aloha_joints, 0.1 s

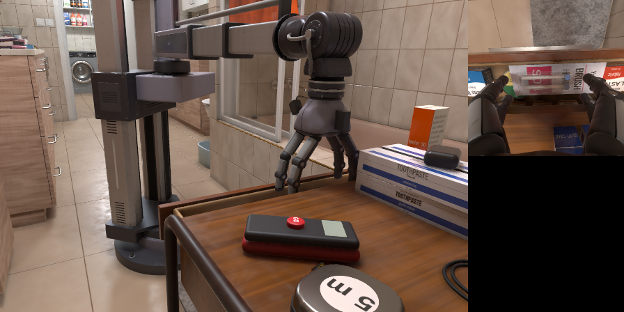R joints 46 200 185 0 -90 -91, 651 -624 626, 0 0 -100, 71 70 0, 120, tips 18 -68 147, 18 67 146, -18 68 147, -18 -68 147. Torso joints 542. Camera 665 -1194 844, -27 91 -30, 96 29 1
[0.804, 0.200, 0.185, 0.000, -1.569, -1.580, 0.95, 0.018, -0.068, 0.147, 0.018, 0.067, 0.146, -0.018, 0.068, 0.147, -0.018, -0.068, 0.147, 0.542]

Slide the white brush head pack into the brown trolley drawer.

[0.804, 0.200, 0.185, 0.000, -1.569, -1.580, 0.95, 0.018, -0.068, 0.147, 0.018, 0.068, 0.146, -0.018, 0.067, 0.147, -0.018, -0.067, 0.147, 0.571]
